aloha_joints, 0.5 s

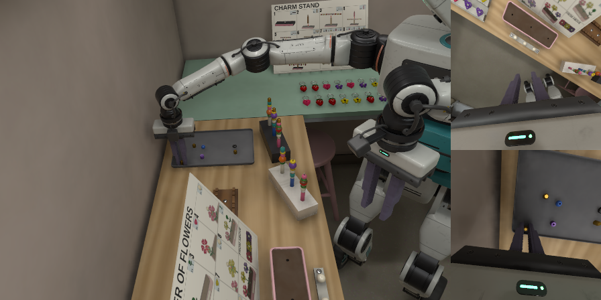R joints 86 62 -106 38 -75 77 -65, 470 -646 17, 0 0 -100, -64 77 0, 12. L joints 109 4 -81 57 100 -108 -136, 520 20 298, 0 0 -100, -20 -98 0, 30. Torso joints 334. Base. Camera 1020 138 864, -53 -54 -66, -66 75 -9
[1.894, 0.073, -1.422, 0.997, 1.754, -1.885, -2.371, 0.24, 1.499, 1.073, -1.854, 0.658, -1.312, 1.336, -1.131, 0.09, 0.334, 0.000, 0.000, 0.000]

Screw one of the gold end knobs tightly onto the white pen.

[1.875, 0.109, -1.400, 1.122, 1.743, -1.826, -2.326, 0.24, 1.565, 1.108, -1.856, 0.728, -1.352, 1.378, -1.104, 0.00, 0.334, 0.000, 0.000, 0.000]
